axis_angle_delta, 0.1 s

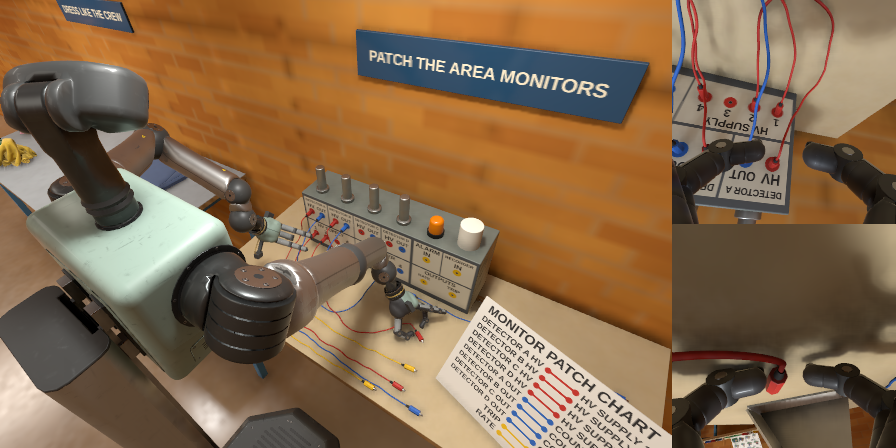R 533 -294 5, -8 -58 -81, 95 -30 12, 26, tips 0 -22 128, 23 103 129, 0 22 130, -23 102 129. L 497 205 202, 57 7 -82, -18 98 -5, 27, tips 0 23 129, 23 -100 131, 0 -22 130, -23 -103 129. Base. Camera -71 -537 1071, 55 49 -68, 59 -80 -9

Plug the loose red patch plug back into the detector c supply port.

right position: 0.1 0.0 -0.3; rotation: 0.23 -0.95 -0.20 0.3; gripper: 2.3; thumb: 0.0 0.2 0.1; index: 0.0 0.0 -0.1; middle: 0.0 -0.3 0.0; ring: 0.0 0.0 0.0
left position: 0.0 0.0 0.0; gripper: 2.7; thumb: 0.0 0.1 0.0; index: 0.0 -0.3 -0.3; middle: 0.0 0.0 0.1; ring: 0.0 -0.1 0.0
base: 0.0 0.0 0.0
